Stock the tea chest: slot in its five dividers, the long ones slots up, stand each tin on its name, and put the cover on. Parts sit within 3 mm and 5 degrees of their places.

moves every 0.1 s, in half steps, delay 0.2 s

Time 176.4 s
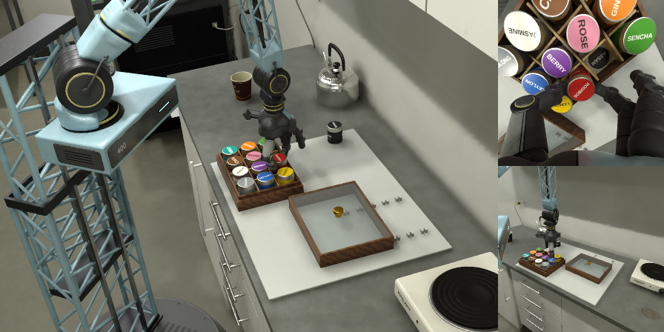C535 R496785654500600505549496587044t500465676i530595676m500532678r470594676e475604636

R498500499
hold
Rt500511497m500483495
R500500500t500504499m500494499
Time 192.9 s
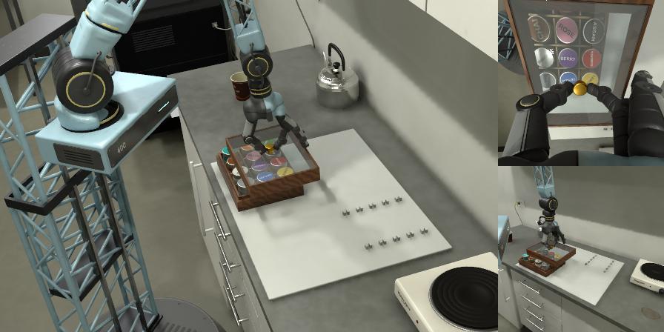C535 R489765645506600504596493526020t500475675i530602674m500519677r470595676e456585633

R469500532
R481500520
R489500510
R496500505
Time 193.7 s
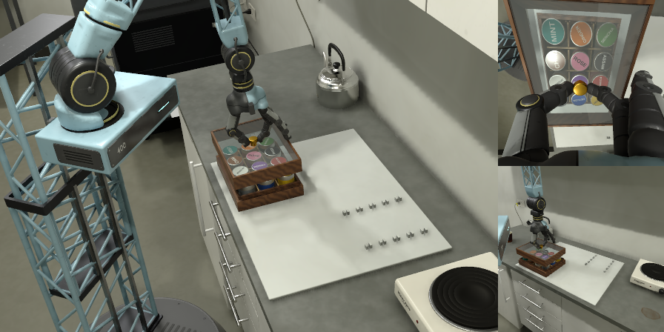C535 R479767656506600505596493527020t500475675i530602674m500519677r470595676e452585642

hold
hold
R501506498501502498500
R500516496
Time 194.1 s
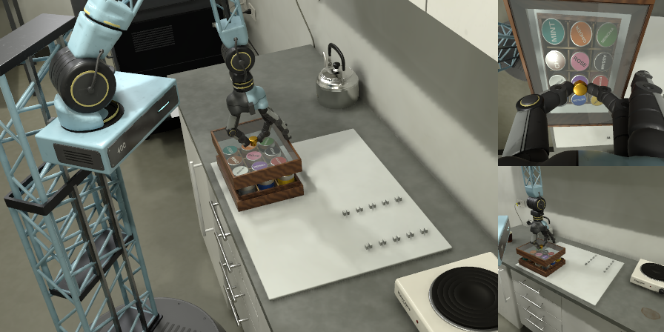C535 R479767656506600505596493527020t500475675i530602674m500519677r470595676e452585641

R499526497501502498500
R500528500
R500526500
R499522497
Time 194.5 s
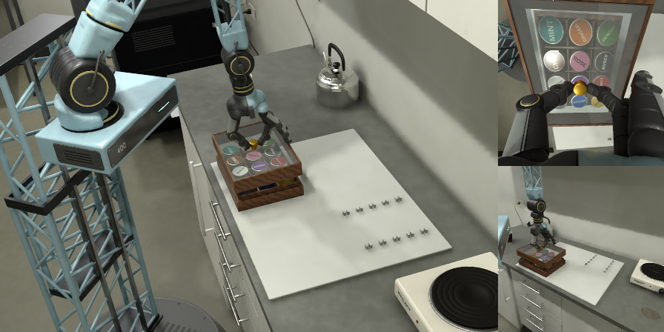C535 R479770656507600505596492526020t500475675i530602674m500519677r470595676e456588642

R500512500
R499506502
R502502505
R502502505
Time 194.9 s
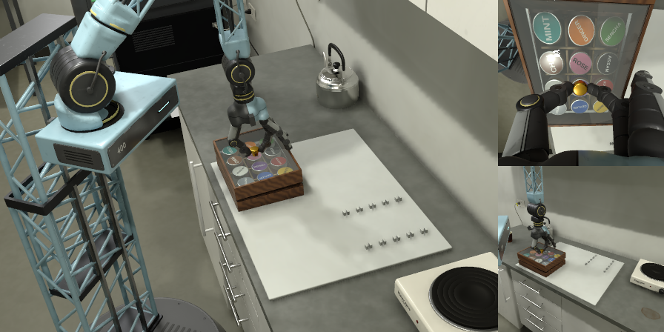C535 R479775656507600505596492525020t500475675i530602674m500519677r470595676e461592643

R503504503499500502500
R501508503497500503500
R501510503496500505500
R502508501497500503500
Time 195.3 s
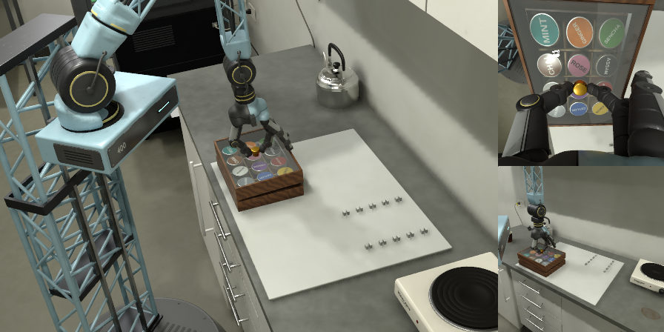C535 R479777657507600505596492526020t500475675i530602674m500519677r470595676e461593644

R503506499497500501500
R499504497497500501500
hold
R498498499
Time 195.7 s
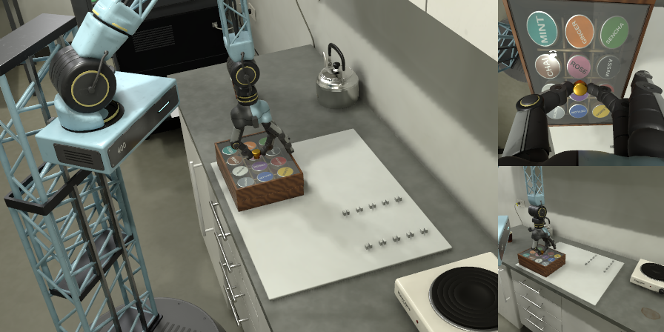C535 R480779657505600502596495526020t500475675i530602674m500519677r470595676e462596648

hold
hold
R500500500t500518494i500505497m500473488
R500502500t500506498i500502499m500490497
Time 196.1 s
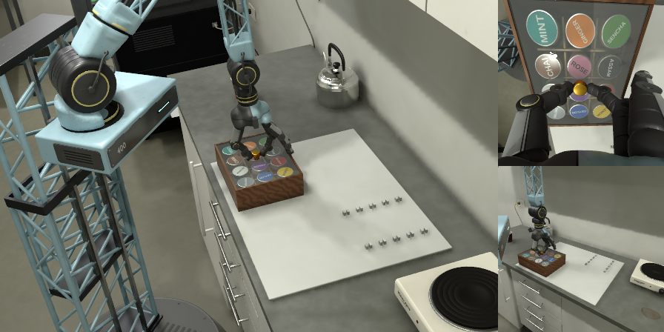C535 R480780657504600501597495526020t500475675i530602674m500519677r470595676e462596649

Rt500499500i500501500m500500501
Rm500501500
Rt500499500
R500500500i500498501m500500499
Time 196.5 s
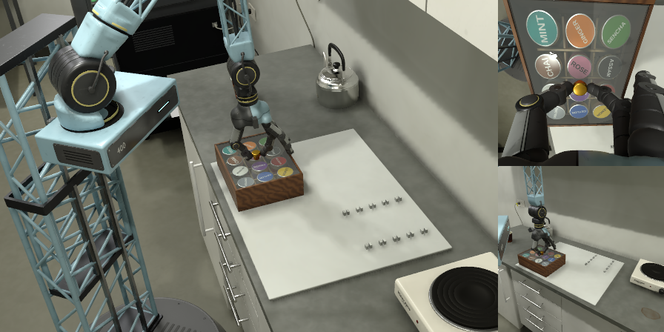C535 R480780657504600501597495526024t500473675i530603674m500520678r470595676e462596649

R500490500t500497500i500503499m500504500r500505497
R500478500t500492500i500510494m500510500r500513493
R498462499t500487500i500516489m500513500r500520489
R498446499t500487500i500511492m500513500r500519488
R500430500t500488501i500506495m500512501r500515489
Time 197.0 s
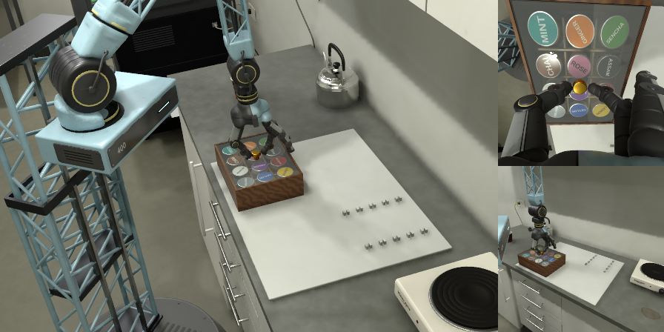C535 R480778657504600501597495526031t500470675i530606672m500525678r470600674e460594649

R501420498t500488501i500506495m500512501r500510492
R500418500t500492500i500509493r500507495
R500422500t500496500i500508493r500504497e420450489
R500438500
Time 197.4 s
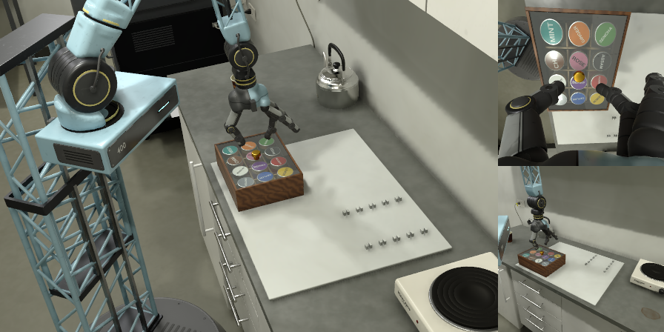C535 R480763657505600502596495526061t500456676i530616664m500540678r470620660e447583645

R500454500i500502498
R501470498i500505496
R500482500
Ri500503497
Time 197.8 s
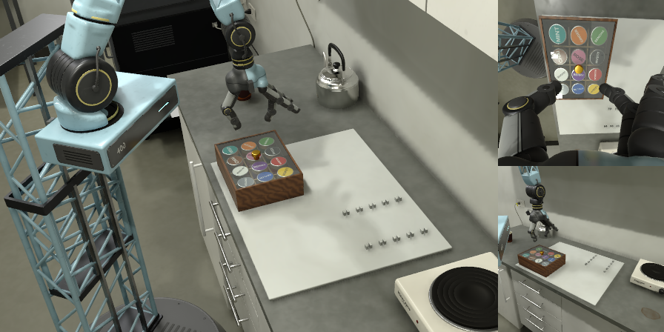C535 R479751657505600502597495526069t500452676i530621660m500545678r470624657e434574642

hold
hold
hold
hold
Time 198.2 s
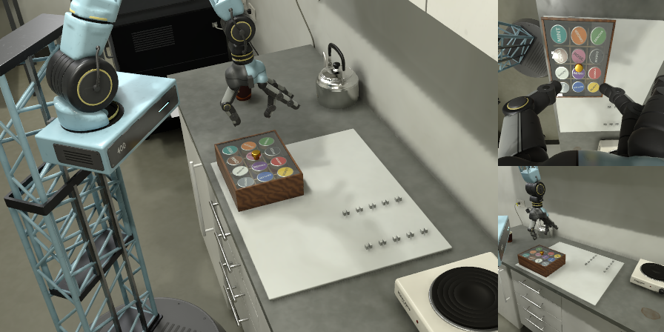C535 R480747657504600502597495526070t500452676i530625657m500545678r470624657e431573642

hold
hold
hold
hold
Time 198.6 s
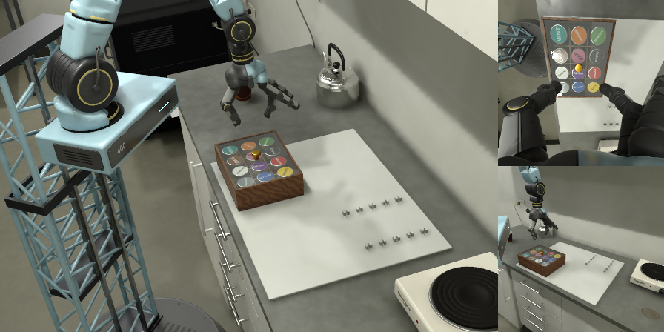C535 R480747657504600501597495526070t500452676i530625657m500545678r470624657e431573642

hold
hold
hold
hold
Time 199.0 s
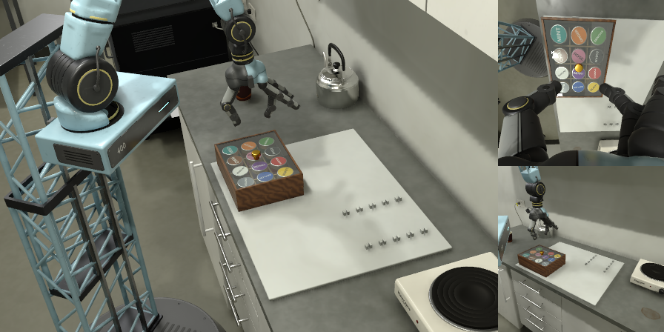C535 R480747657504600501597495526070t500452676i530625657m500545678r470624657e431573642

done
